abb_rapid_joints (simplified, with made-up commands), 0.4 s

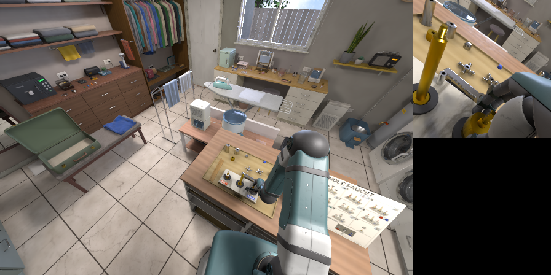R joints -1 55 131 -44 16, 479 33 77, 3 17 -99, 98 -20 0, 27, tips 12 25 124, 24 66 125, 8 69 125. Torso joints 847. Base. Camera 16 200 941, 66 22 -71, 32 -95 0
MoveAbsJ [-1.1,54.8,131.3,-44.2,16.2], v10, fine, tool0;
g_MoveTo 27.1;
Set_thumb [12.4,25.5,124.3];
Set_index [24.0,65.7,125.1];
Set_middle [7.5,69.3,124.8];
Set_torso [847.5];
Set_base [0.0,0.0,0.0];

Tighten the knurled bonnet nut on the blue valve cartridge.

MoveAbsJ [-0.7,55.0,131.6,-44.8,17.6], v10, fine, tool0;
g_MoveTo 51.5;
Set_thumb [14.2,12.5,124.2];
Set_index [24.1,79.5,125.1];
Set_middle [6.5,79.9,124.8];
